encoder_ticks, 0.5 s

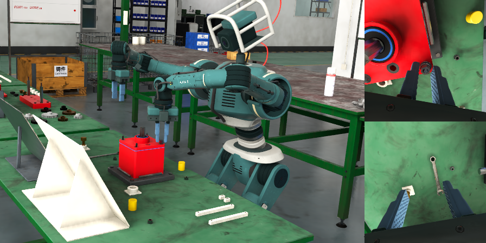R joints 104 62 -83 103 -79 107 -137, 432 -311 247, 1 0 -100, 0 100 0, 56. L joints 111 22 -108 99 108 -77 136, 436 55 156, 0 0 -100, -90 44 0, 20. Torso joints 348. Base. Camera 1423 1582 654, -56 -80 -23, -82 56 6
3229,2752,1102,3221,1148,3260,493,56,3311,2302,816,3178,3275,1167,3595,20,348,0,0,2048

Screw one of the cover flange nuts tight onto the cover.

3228,2752,1102,3221,1148,3259,493,56,3314,2301,812,3178,3278,1170,3592,0,348,0,0,2048
